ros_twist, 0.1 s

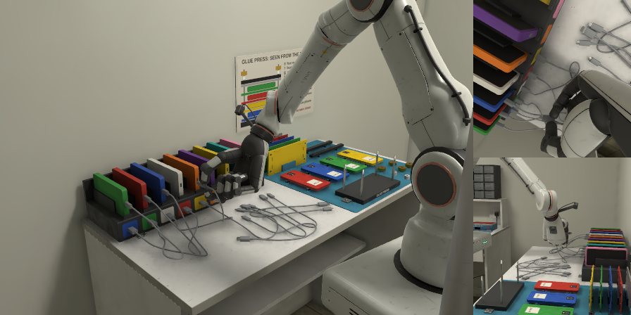R 595 202 125, -1 98 -19, 4 -19 -98, 0, tips 25 52 154, 26 80 156, 9 64 89, -15 61 79, -31 59 72. Base. Camera -317 684 572, 79 -51 -34, -55 -84 -2

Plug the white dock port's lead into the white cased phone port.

twist: {linear: {x: 0.020, y: 0.001, z: -0.015}, angular: {x: 0.24, y: 0.21, z: -0.54}}
gripper: {position: 0.000}
thumb: {thumb_x: 0.000, thumb_y: 0.000, thumb_z: 0.000}
index: {index_x: 0.000, index_y: 0.000, index_z: 0.000}
middle: {middle_x: 0.000, middle_y: 0.000, middle_z: 0.000}
ring: {ring_x: 0.000, ring_y: 0.000, ring_z: 0.000}
little: {little_x: 0.000, little_y: 0.000, little_z: 0.000}
cmd_vel: {linear: {x: 0.000, y: 0.000}, angular: {z: 0.00}}
